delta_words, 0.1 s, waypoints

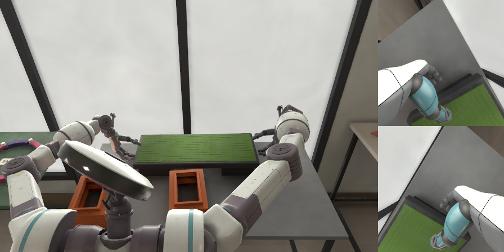R 348 955 1184, -88 47 2, 47 88 -1, 86, tips 22 5 153, 30 111 155, 6 111 154. L -346 984 1204, 88 47 -2, 47 -88 -1, 86, tips 22 -5 153, 30 -111 155, 6 -111 154. Base. Camera 1065, -2 57 82, 100 4 0

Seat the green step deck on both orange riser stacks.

R left 2 down 24 near 1 tipaway 0 open 1t500500500i500500500m500500500 L up 1 near 1 tipaway 0 close 1i500501500m500500500 B500500500
